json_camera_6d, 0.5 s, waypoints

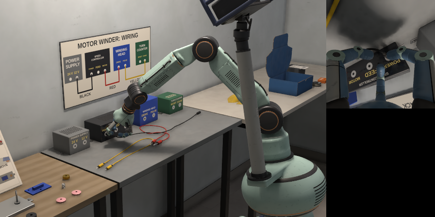R -221 112 2158, -44 70 56, -87 -49 -8, 29, tips 0 -24 132, 19 11 132, -18 11 132. Base. Camera 1616, 0 -95 -31
{"arm": {"position": [-0.221, 0.112, 2.158], "rotation": [-0.223, 0.523, -0.823, -0.868, -0.491, -0.077], "gripper": 0.029, "thumb": [0.000, -0.024, 0.132], "index": [0.019, 0.011, 0.132], "middle": [-0.018, 0.011, 0.132]}, "base": [0.000, 0.000, 0.000]}

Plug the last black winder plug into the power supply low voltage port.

{"arm": {"position": [-0.142, 0.070, 2.208], "rotation": [-0.275, 0.513, -0.813, -0.860, -0.510, -0.031], "gripper": 0.028, "thumb": [0.000, -0.023, 0.132], "index": [0.019, 0.011, 0.133], "middle": [-0.019, 0.011, 0.132]}, "base": [0.000, 0.000, 0.000]}
